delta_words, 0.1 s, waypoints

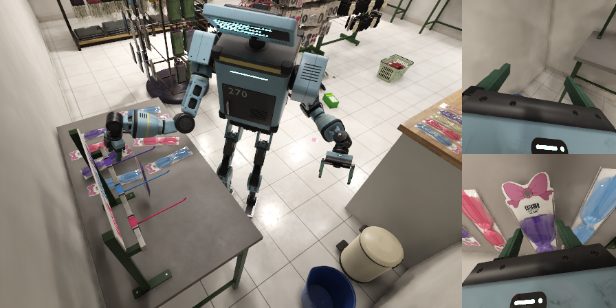R -532 934 817, -26 96 -8, 69 13 -71, 68. L 507 854 653, -35 28 -89, -89 19 41, 110. Base. Camera 996, 4 74 67, 100 -5 0

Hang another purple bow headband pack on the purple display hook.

R right 24 up 24 near 7 tipaway 9 ccw 15 tipleft 3 close 2 L left 1 up 1 tipaway 0
